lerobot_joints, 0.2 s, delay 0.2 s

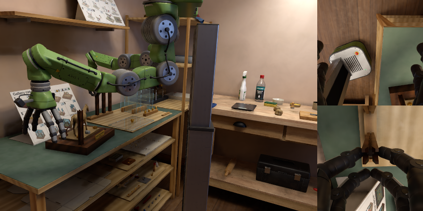R joints 27 33 37 29 134 121 -46, 581 -480 1007, -3 -8 -100, -92 40 -1, 18, tips 18 -16 147, 18 18 147, -18 7 147, -18 -7 147. L joints 35 -9 75 47 119 149 -119, 440 449 1046, 0 0 -100, 92 -39 0, 126, tips 18 74 147, 18 -74 147, -18 -74 147, -18 74 147. Torso joints 828. Base. Camera -18 1244 1356, 8 -97 -23, -99 -10 4
{"right_j1.pos": 27.3, "right_j2.pos": 33.1, "right_j3.pos": 36.8, "right_j4.pos": 28.6, "right_j5.pos": 133.6, "right_j6.pos": 120.8, "right_j7.pos": -45.7, "right_grip.pos": 14, "right_thumb_x.pos": 18.2, "right_thumb_y.pos": -16.0, "right_thumb_z.pos": 146.9, "right_index_x.pos": 18.4, "right_index_y.pos": 17.9, "right_index_z.pos": 147.2, "right_middle_x.pos": -18.4, "right_middle_y.pos": 7.3, "right_middle_z.pos": 147.0, "right_ring_x.pos": -18.4, "right_ring_y.pos": -7.1, "right_ring_z.pos": 147.0, "left_j1.pos": 35.2, "left_j2.pos": -8.9, "left_j3.pos": 74.9, "left_j4.pos": 47.0, "left_j5.pos": 119.0, "left_j6.pos": 149.0, "left_j7.pos": -119.4, "left_grip.pos": 100, "left_thumb_x.pos": 18.4, "left_thumb_y.pos": 74.0, "left_thumb_z.pos": 146.6, "left_index_x.pos": 18.4, "left_index_y.pos": -74.1, "left_index_z.pos": 146.5, "left_middle_x.pos": -18.4, "left_middle_y.pos": -74.1, "left_middle_z.pos": 146.5, "left_ring_x.pos": -18.4, "left_ring_y.pos": 74.1, "left_ring_z.pos": 146.5, "t1.pos": 827.7, "forward.pos": 0.0, "left.pos": 0.0, "turn_left.pos": 0.0}

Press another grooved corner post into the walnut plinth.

{"right_j1.pos": 27.3, "right_j2.pos": 33.1, "right_j3.pos": 36.8, "right_j4.pos": 28.6, "right_j5.pos": 133.6, "right_j6.pos": 120.8, "right_j7.pos": -45.7, "right_grip.pos": 0, "right_thumb_x.pos": 18.2, "right_thumb_y.pos": -0.3, "right_thumb_z.pos": 141.2, "right_index_x.pos": 18.4, "right_index_y.pos": -4.0, "right_index_z.pos": 138.6, "right_middle_x.pos": -18.4, "right_middle_y.pos": -11.6, "right_middle_z.pos": 136.5, "right_ring_x.pos": -18.4, "right_ring_y.pos": 12.0, "right_ring_z.pos": 136.7, "left_j1.pos": 35.2, "left_j2.pos": -8.9, "left_j3.pos": 74.9, "left_j4.pos": 47.0, "left_j5.pos": 119.0, "left_j6.pos": 149.0, "left_j7.pos": -119.4, "left_grip.pos": 100, "left_thumb_x.pos": 18.4, "left_thumb_y.pos": 74.0, "left_thumb_z.pos": 146.6, "left_index_x.pos": 18.4, "left_index_y.pos": -74.1, "left_index_z.pos": 146.5, "left_middle_x.pos": -18.4, "left_middle_y.pos": -74.1, "left_middle_z.pos": 146.5, "left_ring_x.pos": -18.4, "left_ring_y.pos": 74.1, "left_ring_z.pos": 146.5, "t1.pos": 827.7, "forward.pos": 0.1, "left.pos": 0.0, "turn_left.pos": 0.0}
